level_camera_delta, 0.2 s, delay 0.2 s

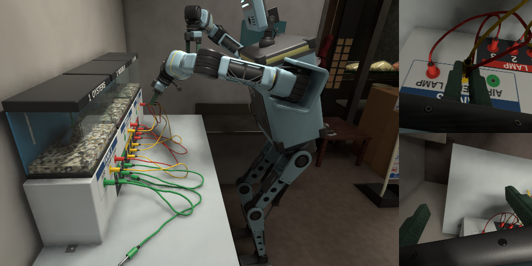R -31 168 1377, 1 100 0, 48 -1 -88, 110. L -229 379 1161, -49 87 2, -4 0 -100, 11. Base. Camera 545, 1 42 91, 100 -3 0

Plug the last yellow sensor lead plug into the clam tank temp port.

R500500500 L478527499500486500489 B500500500
